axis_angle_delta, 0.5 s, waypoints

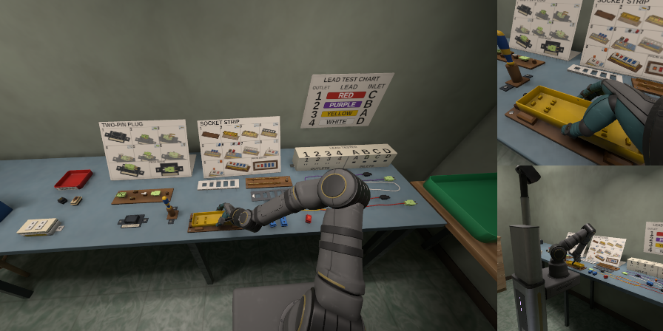R 455 251 34, 0 64 -77, 100 1 1, 52, tips 13 6 105, 18 71 105, 3 71 105. Base. Camera 23 153 724, 73 -5 -68, -7 -100 0

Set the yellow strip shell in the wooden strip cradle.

position: 0.0 0.0 -0.5; gripper: 3.7; thumb: 0.2 2.8 -0.5; index: -0.1 -1.9 -0.3; middle: 0.0 -1.1 -0.2
base: 0.0 -0.1 0.0
